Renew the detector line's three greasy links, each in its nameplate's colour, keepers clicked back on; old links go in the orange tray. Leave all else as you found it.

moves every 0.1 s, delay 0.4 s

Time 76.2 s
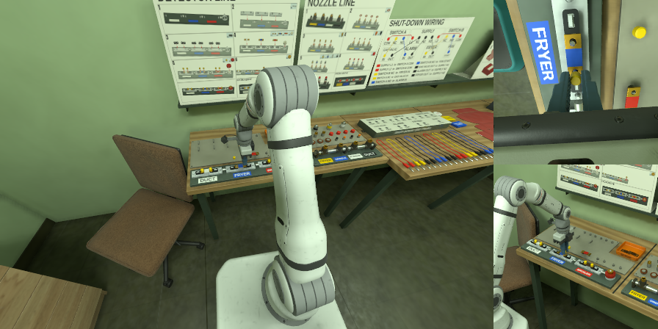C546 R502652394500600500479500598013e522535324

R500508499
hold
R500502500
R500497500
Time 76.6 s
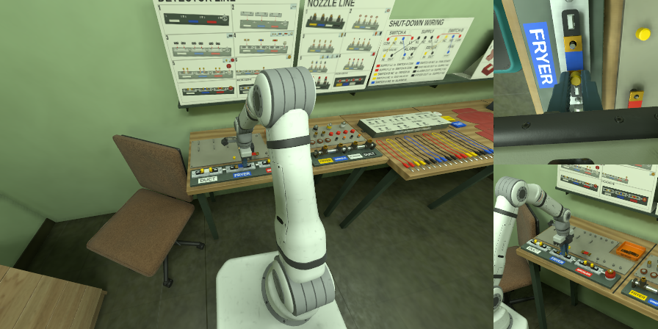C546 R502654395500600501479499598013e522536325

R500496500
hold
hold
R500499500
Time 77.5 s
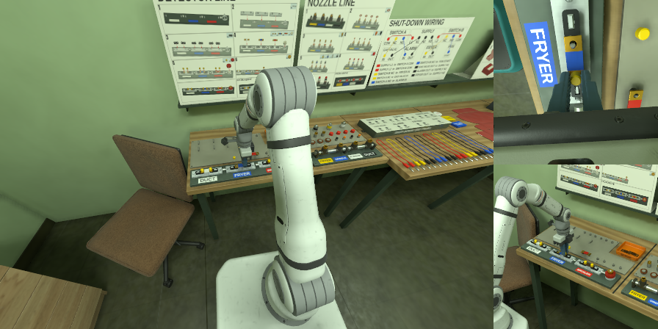C546 R502653394500600500479500598013e522536324

hold
hold
hold
hold
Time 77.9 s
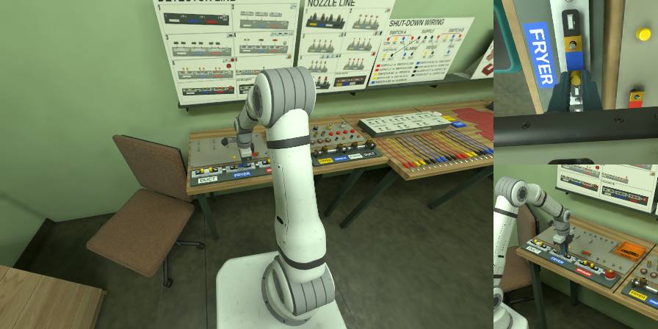C546 R502654394500600500479500598014e522536325

R500496499
R500492500
R497489504500500500503
R493489510
R486494520
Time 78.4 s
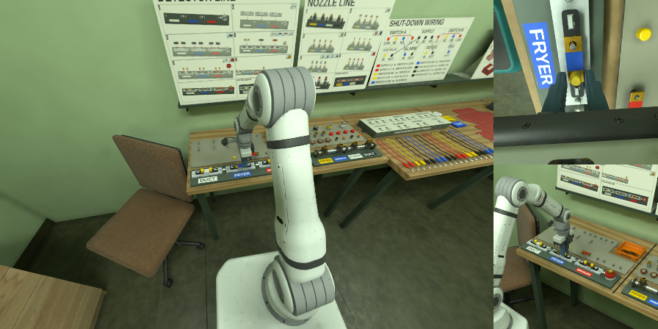C546 R502654394500600500479500598022e522536324

R479499529
R475504535
R475507534
R481512525
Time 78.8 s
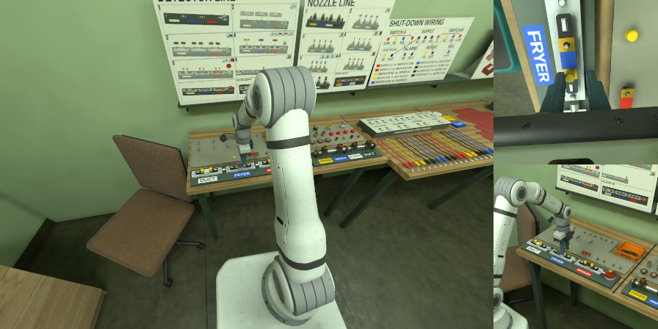C546 R499650399500600500479500598025e521537326

R488515516
R495510507
R499503502
hold
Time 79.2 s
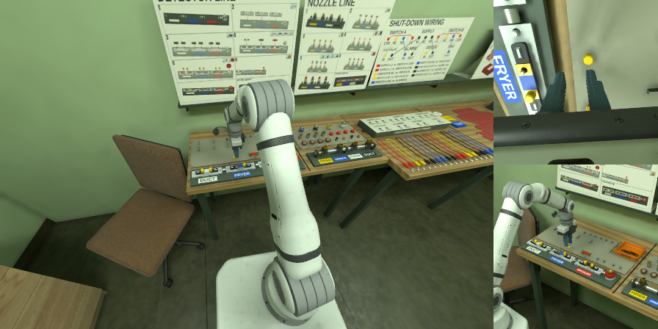C546 R489653411500600500479500598025e515547335

hold
R500506500
R500511499
R500512499
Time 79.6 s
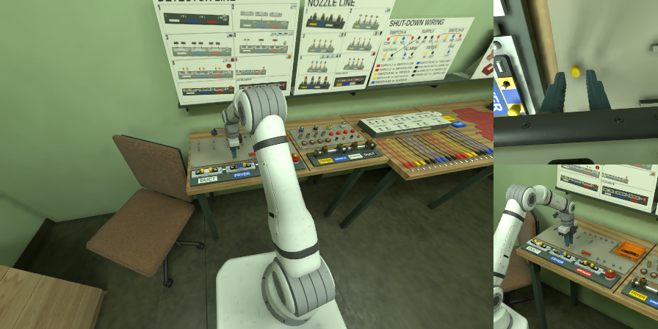C546 R488656413500600500479500598025e514549338

R500509500
R500506500
R500504500
hold
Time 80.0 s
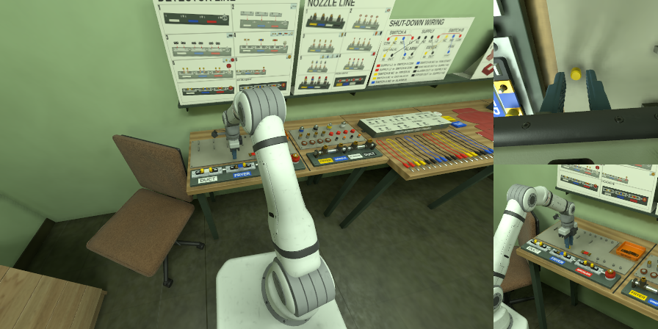C546 R488659413500600500479500598025e514550339

hold
R500499500500500500475
hold
hold
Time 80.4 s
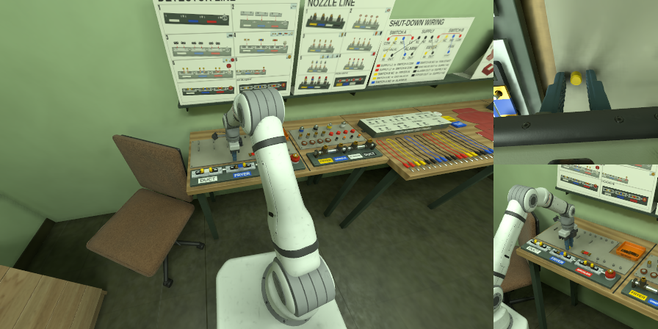C546 R488661413500600500479500598025e513551339

R500500500
hold
hold
hold
hold
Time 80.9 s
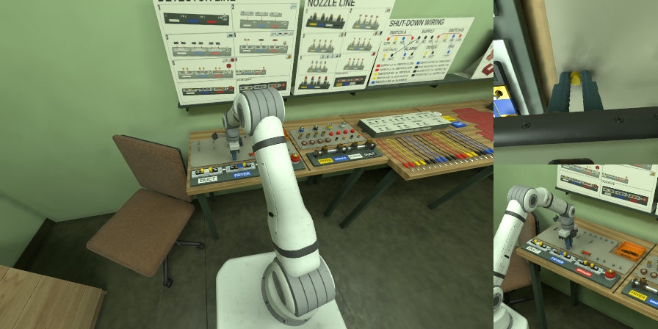C546 R488661413500600500479500598013e513551339

hold
hold
R500501500
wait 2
R500496500
R500489499
R502479493
R503473485
R506472470
R509477457
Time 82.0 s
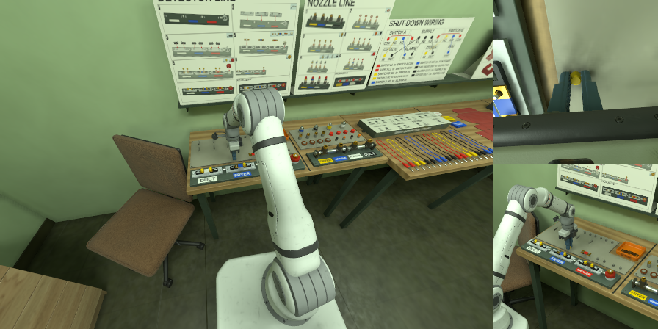C546 R488660413500600500479500598013e514550338

R510486456
R508495464
R504500480
R501500493
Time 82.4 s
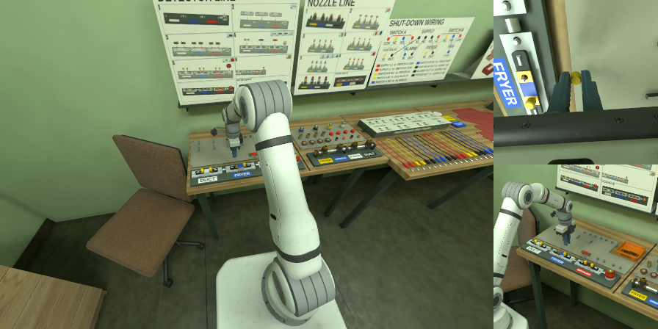C546 R490649404500600500479500598013e517539327

hold
hold
R500507500
R500513500
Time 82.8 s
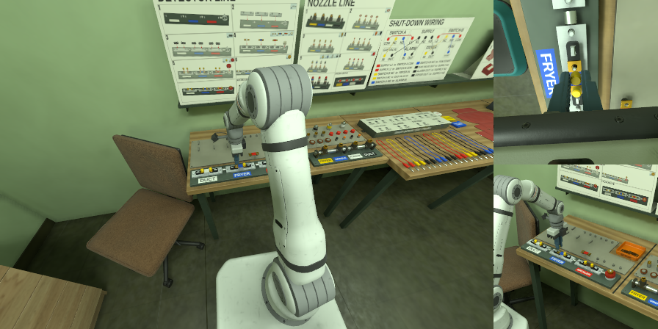C546 R492647392500600500479500598013e519534321

R500514500
R500510500
R500509500
R500508500
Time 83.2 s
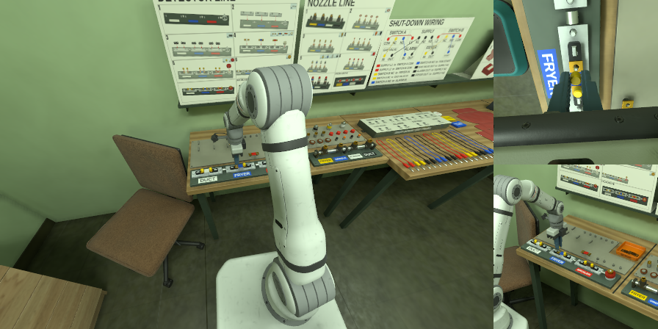C546 R492649392500600500479500598013e518535322

R500508500
R500509500
R500509500
hold
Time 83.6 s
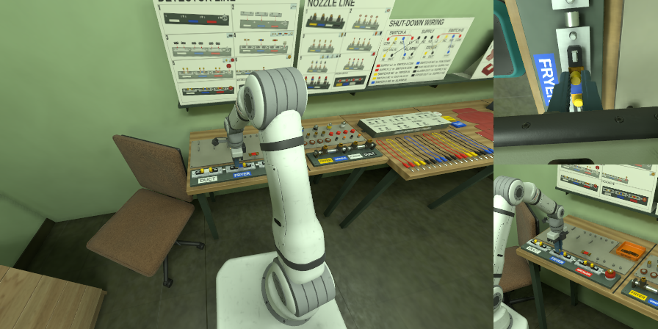C546 R492654392500600500479500598013e517537324

R500503500
R500498500
R500497500
hold
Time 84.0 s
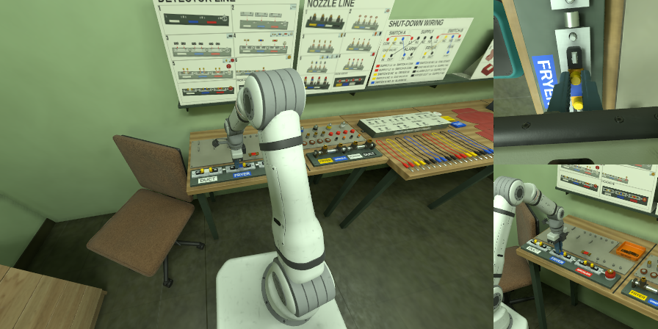C546 R492654392500600500479500598013e517537325

hold
hold
hold
hold
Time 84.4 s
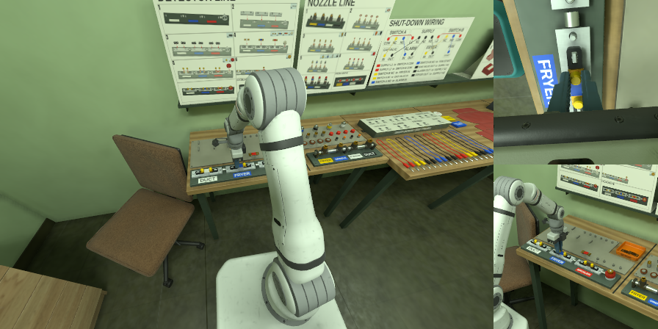C546 R492654392500600500479500598013e518536324

R500498500
hold
hold
hold
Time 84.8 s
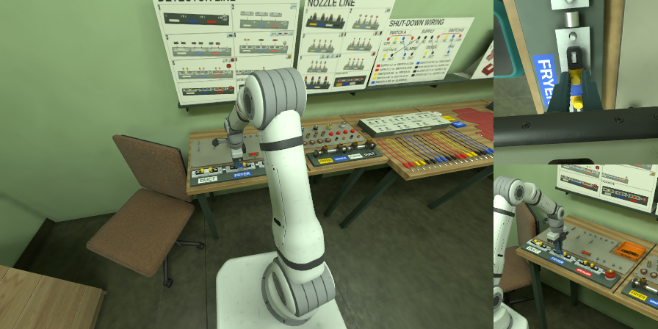C546 R492654392500600500479500598013e518536324

R500502500
R500504500500500500510
R500503500500500500509
hold
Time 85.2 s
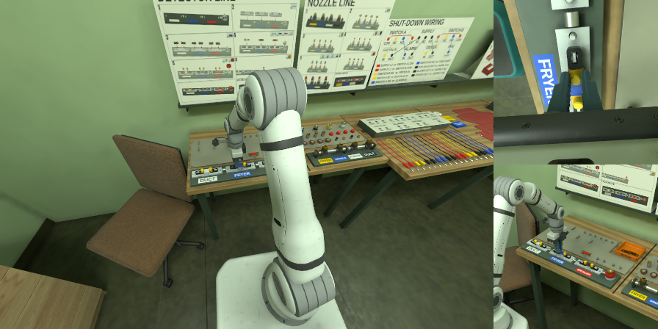C546 R492653392500600500479500598013e518536323

hold
hold
hold
hold
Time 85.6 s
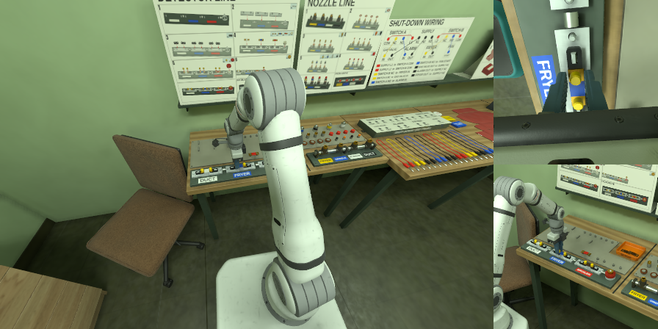C546 R492654392500600500479500598022e517537324

hold
R500495500
R501490500
R505485501
R512484502
R526488505
R540493508
R549497510
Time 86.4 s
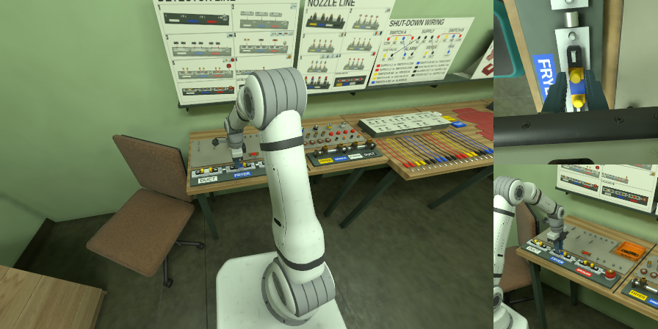C546 R493652392500600500479500598022e518535322

R552499510
R552500510
R552500510
R552500510
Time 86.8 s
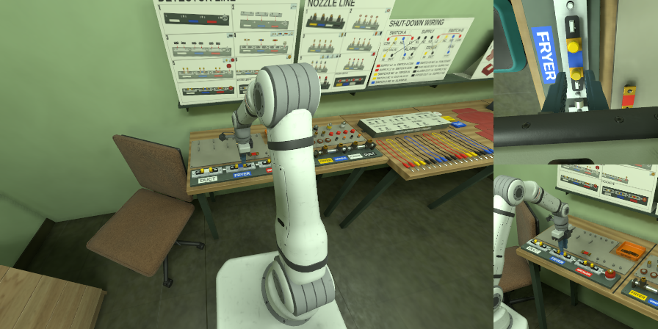C546 R505647395500600500479500598022e525534322

R550501510
R540504508
R527506506
R514505503
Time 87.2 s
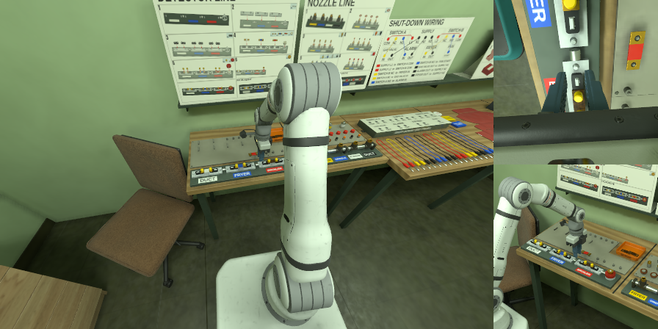C546 R528647399500600500479500598022e535534324

hold
hold
hold
hold
